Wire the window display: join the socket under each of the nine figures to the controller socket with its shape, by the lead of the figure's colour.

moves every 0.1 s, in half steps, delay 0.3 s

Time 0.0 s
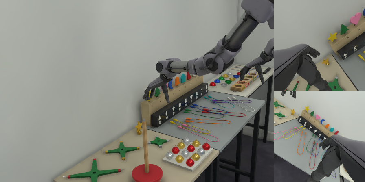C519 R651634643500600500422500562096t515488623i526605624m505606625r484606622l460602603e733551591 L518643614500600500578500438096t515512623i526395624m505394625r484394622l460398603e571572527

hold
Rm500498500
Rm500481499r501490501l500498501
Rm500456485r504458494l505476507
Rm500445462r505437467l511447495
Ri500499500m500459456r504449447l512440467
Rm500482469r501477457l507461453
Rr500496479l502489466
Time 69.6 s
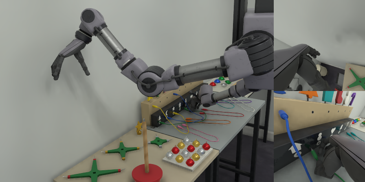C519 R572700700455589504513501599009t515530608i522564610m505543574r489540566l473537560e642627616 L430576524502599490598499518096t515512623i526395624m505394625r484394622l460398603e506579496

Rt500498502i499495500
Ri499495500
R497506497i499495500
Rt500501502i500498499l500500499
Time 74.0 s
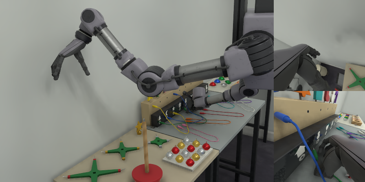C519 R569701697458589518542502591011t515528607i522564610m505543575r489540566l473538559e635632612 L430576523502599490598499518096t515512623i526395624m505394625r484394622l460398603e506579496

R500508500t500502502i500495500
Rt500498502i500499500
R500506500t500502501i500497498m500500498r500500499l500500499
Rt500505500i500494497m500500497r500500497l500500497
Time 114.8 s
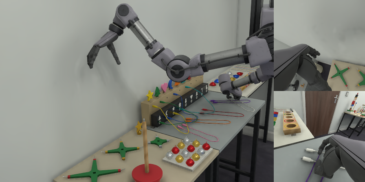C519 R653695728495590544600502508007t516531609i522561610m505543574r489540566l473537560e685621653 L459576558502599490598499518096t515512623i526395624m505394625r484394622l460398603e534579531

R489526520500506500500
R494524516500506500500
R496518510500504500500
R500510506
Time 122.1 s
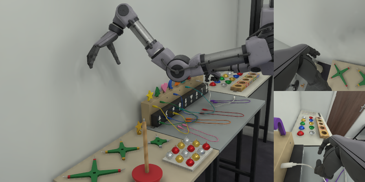C519 R621669749480593531591506540007t515531608i522562610m505543574r489540566l473538559e665617668 L459576558503599490598499518096t515512623i526395624m505394625r484394622l460398603e534579530

R595508458501512493500
R593512459501512487500
R586532462501512487500
R575554467501512491500
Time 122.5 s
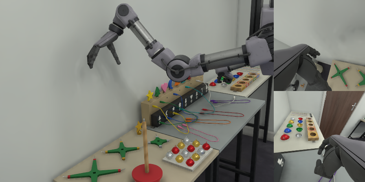C519 R641670741484592536595504532006t515531608i522561610m505543575r489540566l473538559e687603671 L459576558503599490598499518096t515512623i526395624m505394625r484394622l460398603e534579530

R555572475503512501500
R533578486506512508500
R516572491507512512500
R508558494508512508500
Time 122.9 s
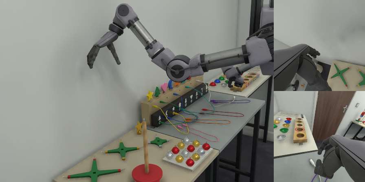C519 R658678733494592538597497524006t515531608i522561610m505543575r489540566l473538559e696597670 L459576558502599490598499518096t515512623i526395624m505394625r484394622l460398603e534579530

R506542498506510504500
R503530497504508500500
R501518497
R500508500
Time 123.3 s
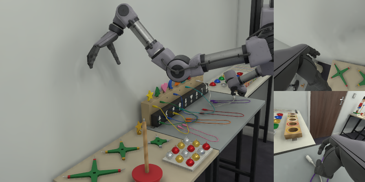C519 R661692732491590543599502516006t515531608i522561610m505543575r489540566l473538559e695611659 L459576558502599490598499518096t515512623i526395624m505394625r484394622l460398603e534579531

R501502502
hold
hold
R500500500
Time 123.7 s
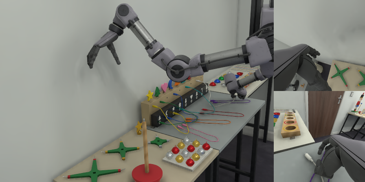C519 R661695732492589544599502513006t515531608i522561610m505543575r489540566l473538559e691616656 L459576558502599490598499518096t515512623i526395624m505394625r484394622l460398603e534579531

R498500501t500499500i500502500
R490500506500502500500t500498500
R484504513500504500500
R484516520500504500500
R492528523500504500500
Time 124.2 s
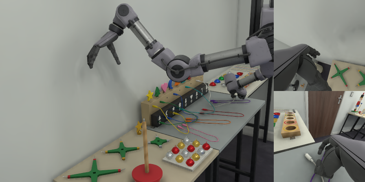C519 R661695732492589544599502513007t515531608i522562610m505543575r489540566l473538559e691616656 L459576558502599490598499518096t515512623i526395624m505394625r484394622l460398603e534579531

R498528516500504500500
R500520511
R502512506
R502508504
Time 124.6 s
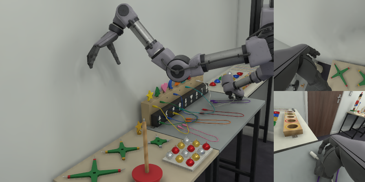C519 R659699736494589545599502510009t515529608i522563610m505543575r489540566l473538559e684620655 L459576558502599490598500518096t515512623i526395624m505394625r484394622l460398603e534579531

hold
hold
Rt500499502
hold
Rt500502502i500498500
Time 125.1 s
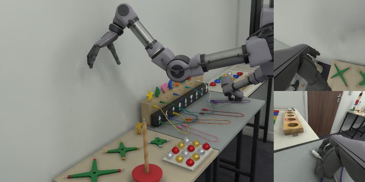C519 R659701737494589545599502510009t516530607i522563610m505543575r489540566l473538559e681622655 L459576558502599490598499518096t515512623i526395624m505394625r484394622l460398603e534579531

R503504501t500504501i500495500
R503506501499502498500i500495500
R504508498i500494500
R504508498t499502501i499494500
Rt499497501i500499499
R504506498t500501500i500497498m500500499
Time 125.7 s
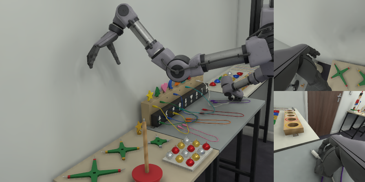C519 R659701737494589545600502510004t516533608i522559610m505543575r489540566l473538559e680622655 L459576558502599490598499518096t515512623i526395624m505394625r484394622l460398603e534579530

Rt500504499i500495497m500500497r500500498l500500498
Rt500507499i500493497r500500497
Rm500500497l500500497
Ri500496498m500500497r500500497
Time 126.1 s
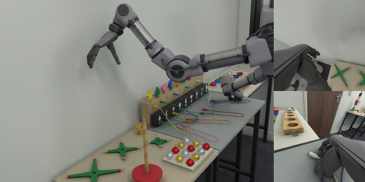C519 R659701737494589545600502509002t516532607i522556609m505543574r489540566l473538559e680622655 L459576558502599490598499518096t515512623i526395624m505394625r484394622l460398603e534579531

R506502498t500507498i500495497m500500497r500500497l500500498
R505496496t500510497i499492495m500500497l500500498
R503486497t500511496i499491495m500500497r500500497l500500498
R497468499500498500500t501509497i499492496m500500497l500501498
